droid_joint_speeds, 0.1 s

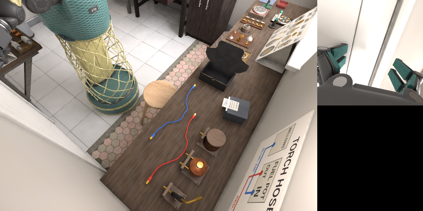R joints 163 -16 -37 143 25 45 -172, 531 -575 550, 56 -82 -11, 83 56 0, 112. Torso joints 647. Base. Camera 1143 -446 889, -36 36 -86, 73 68 -2

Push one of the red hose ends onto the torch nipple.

[-0.03, -0.01, 0.01, -0.02, 0.03, -0.01, 0.00, 0.00, 0.000, 0.014, 0.000, 0.05]
